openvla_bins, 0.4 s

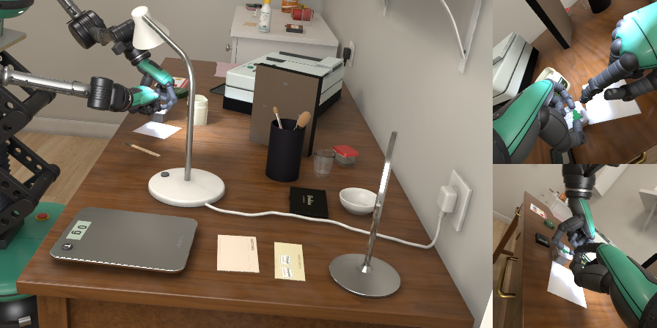R -261 -117 1417, 16 62 77, 44 -74 51, 0, tips 33 78 95, 29 110 121, 5 40 64, -10 37 59, -22 38 55. L -245 -149 1501, -11 93 34, -99 -14 7, 12, tips 17 -27 107, 18 -64 108, 7 -44 66, -10 -41 59, -21 -41 53. Base. Camera 529, 9 -91 -41

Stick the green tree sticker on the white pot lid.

128 128 128 128 128 128 0 128 128 128 128 128 128 128 128 128 128 128 128 128 128 128 128 128 128 128 128 128 0 128 128 128 128 128 128 128 128 128 128 128 128 128 128 128 128 128 128
